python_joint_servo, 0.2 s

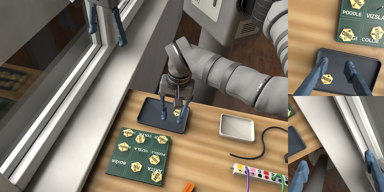R joints 145 -5 -145 93 -37 66 172, 491 0 1087, 0 0 -100, 54 -84 0, 124. L joints 84 67 -95 136 109 -104 -26, 367 281 905, 4 5 -100, 79 -61 0, 37. Camera 642 687 1532, -26 -62 -74, -92 39 0
right.servo_j([2.528, -0.088, -2.533, 1.628, -0.644, 1.147, 3.009])
right.gripper.move(0.124)
left.servo_j([1.458, 1.167, -1.664, 2.366, 1.909, -1.815, -0.448])
left.gripper.move(0.037)

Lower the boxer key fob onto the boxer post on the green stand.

left.servo_j([1.512, 1.085, -1.744, 2.447, 1.932, -1.882, 0.133])
left.gripper.move(0.034)
